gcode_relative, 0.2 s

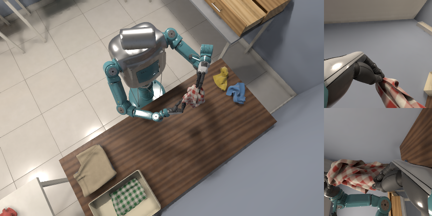R 504 53 364, -32 69 65, 71 63 -32, 0, tips 14 41 125, 22 48 125, 6 48 126. L 529 107 580, 58 -57 -58, -41 41 -82, 0, tips 11 -40 125, 21 -43 123, 5 -51 127. Base. Camera 752 -287 1487, -24 16 -96, 55 83 0

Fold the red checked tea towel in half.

G4 P0
